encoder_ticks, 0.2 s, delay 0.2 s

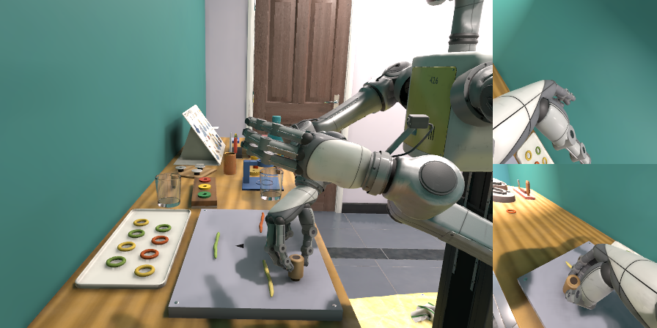R joints 65 0 -77 92 27 -72 89, 501 311 60, -12 27 -96, 92 40 0, 22, tips 15 31 134, 26 70 135, 7 69 135, -11 47 60. L joints -9 46 5 131 8 -13 130, 547 367 325, 59 -79 17, -78 -61 -13, 104, tips 9 10 133, 25 -112 135, 7 -113 135, -11 -113 131. Torso joints 738. Camera 618 952 417, -3 -97 -25, -100 2 2
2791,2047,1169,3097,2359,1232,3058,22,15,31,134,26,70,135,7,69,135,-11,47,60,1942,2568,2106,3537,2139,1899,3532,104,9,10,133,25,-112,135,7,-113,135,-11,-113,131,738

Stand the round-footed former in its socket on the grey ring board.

2788,2047,1167,3095,2356,1235,3059,7,14,53,127,24,58,132,7,60,132,-11,47,60,1942,2568,2106,3537,2139,1900,3532,104,9,10,133,25,-112,135,7,-113,135,-11,-113,131,738
